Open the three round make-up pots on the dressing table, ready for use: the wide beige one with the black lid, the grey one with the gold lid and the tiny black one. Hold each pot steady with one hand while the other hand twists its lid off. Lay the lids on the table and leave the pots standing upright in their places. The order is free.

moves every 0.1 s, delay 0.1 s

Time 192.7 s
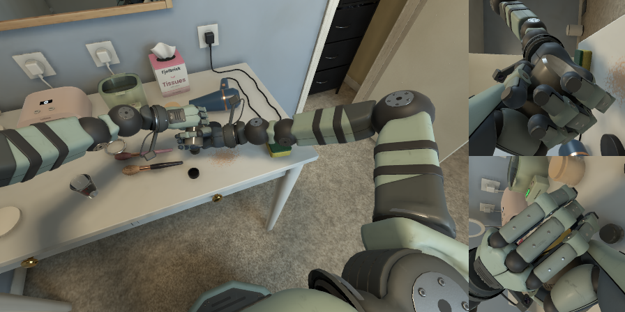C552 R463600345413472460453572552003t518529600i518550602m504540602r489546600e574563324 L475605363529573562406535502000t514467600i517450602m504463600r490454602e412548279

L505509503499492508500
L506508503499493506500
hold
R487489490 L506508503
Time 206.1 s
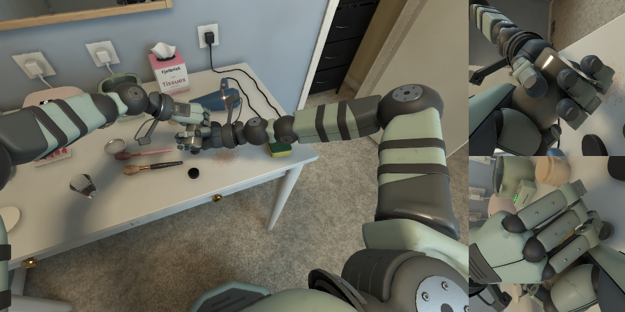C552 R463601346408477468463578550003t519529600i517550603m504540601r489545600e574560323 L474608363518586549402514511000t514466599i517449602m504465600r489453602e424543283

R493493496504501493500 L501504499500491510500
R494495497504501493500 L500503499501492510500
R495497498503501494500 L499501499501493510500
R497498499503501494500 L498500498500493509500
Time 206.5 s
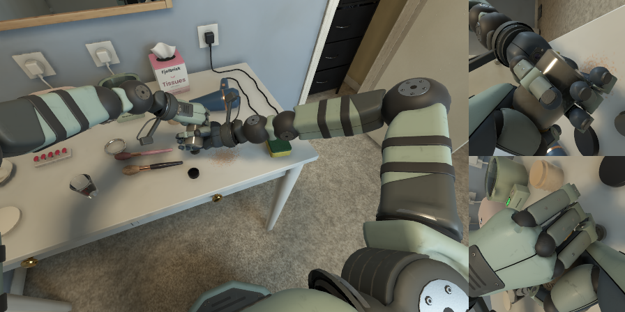C552 R463602346405484471471580552003t518529600i517551603m504540602r489545600e574557323 L473607364503586550400502502000t514466599i517449602m504465600r489453602e429536281

L499500498500495506500
R497497498502500497500
hold
hold
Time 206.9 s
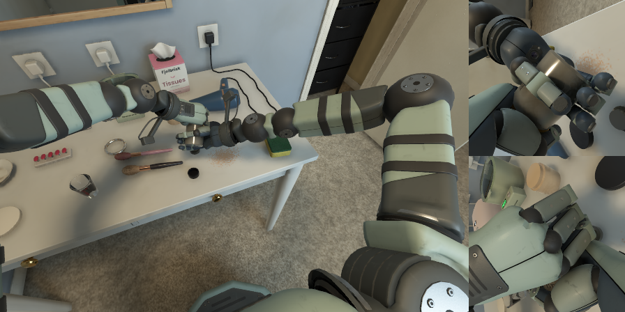C552 R463602346405488472475581553003t517529600i517551603m504541602r489545600e574555322 L472607364497586551400498498000t514466599i517449602m504465600r489453602e431534280

hold
L500499498500500500500
R497497498
hold
hold
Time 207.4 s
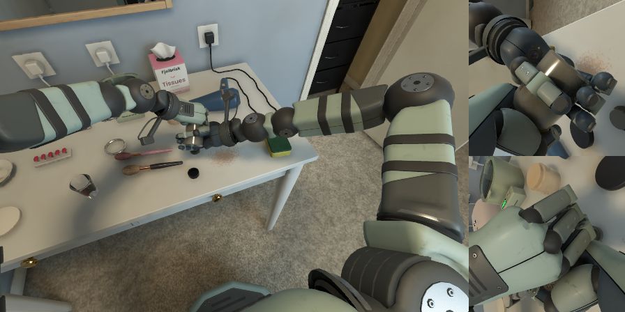C552 R463602346405489472475581553003t517529600i517551603m504541602r489545600e573555322 L472607363498586551400498499000t514466599i517449602m504465600r489453602e431534280

hold
Lt502487495i500505499
Lt500497499i500501500
Lt500501500i500499500m500499500
Rt501522492m500497499 Lr500499500
L500500499m500498501r500498500
Lt500498499i500499500m500498500
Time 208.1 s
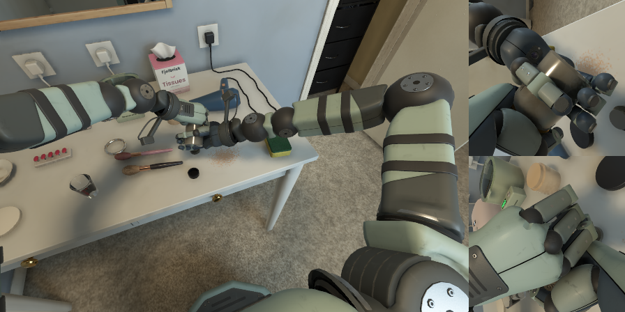C552 R463602346405489472475581553004t517529600i517551603m504541602r489545600e573555322 L472607363498586551400498499002t513470600i517447602m504464600r489452602e431534280

Lt500502501i500495501m500493501r500495500
Lt499510503i500487503m499487503r500492500
Lt499517504i501480503m499478504r500488500
Lt500522503i501477501m500478503r500486500
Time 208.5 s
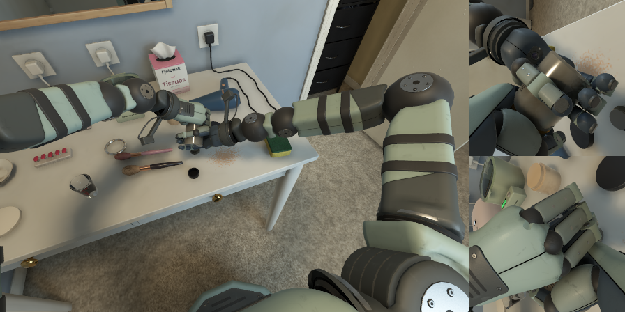C552 R463602347405489472475581553004t517529601i517551603m504540602r489545600e573555322 L472607363498586551400498499025t512480603i517434605m503451603r489444602e431534280

Lt500520501i501487500m500483502r500488500
Lt501514500i500499500m500490501
Lt500508499i500505500
Lt500502499i500506500
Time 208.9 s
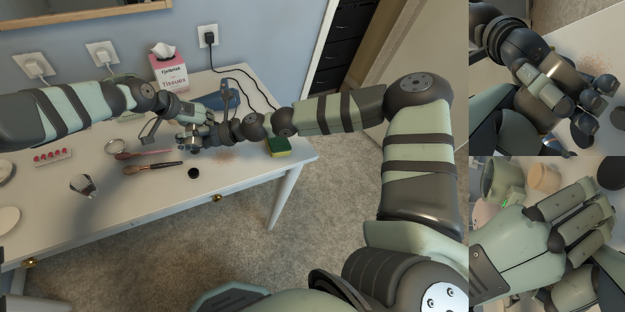C552 R462602346405489472475581553004t517529601i517551603m504540602r489545600e573555322 L472607363497586551400498499058t513500604i517425605m503433605r489432602e431534280

Lt500499500i500504500m500499500
Lt500496500i500503500
Lt500495501i500503501
Lt500494501
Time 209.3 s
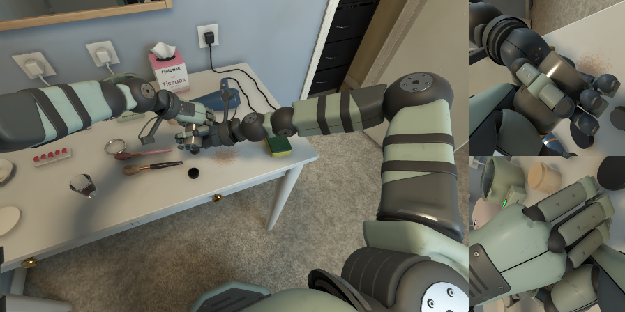C552 R462602346405489472474581554004t517529601i517551603m504540602r489545600e573555322 L472607363497586551400498499054t513497604i517429605m503432605r489432602e431534280

Rt502522491 Lt500494501i500503500
Lt500494500
Lt500495500
Lt500496500
